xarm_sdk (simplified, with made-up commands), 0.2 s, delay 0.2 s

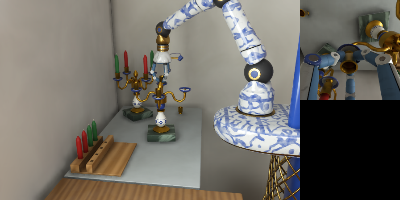R 491 -179 1060, 4 -1 -100, 48 88 1, 19, tips 0 -19 144, 14 6 142, -15 10 143. Base. Camera 258 1178 1395, 21 -93 -30, -98 -21 -3
arm.set_servo_cartesian([491.0, -179.4, 1060.5, 179.5, 2.4, 151.4])
arm.set_gripper_position(115)
arm.move_thumb(0.0, -19.0, 143.7)
arm.move_index(14.5, 6.4, 142.3)
arm.move_middle(-15.1, 10.0, 143.2)
base.move(0.0, 0.0, 0.0)

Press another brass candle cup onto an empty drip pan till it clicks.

arm.set_servo_cartesian([491.1, -178.1, 1063.0, 180.4, 2.8, 151.5])
arm.set_gripper_position(156)
arm.move_thumb(0.0, 12.7, 121.8)
arm.move_index(-22.6, -13.1, 108.6)
arm.move_middle(21.9, -13.1, 109.1)
base.move(0.0, 0.1, 0.0)
